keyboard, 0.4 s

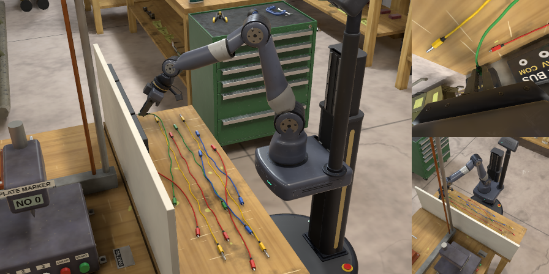R -270 962 1733, -57 82 -4, 5 -1 -100, 11. Base. Camera 1051, -2 53 85, 100 3 0

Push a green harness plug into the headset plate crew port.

> a29 f12 w12 q13 x11
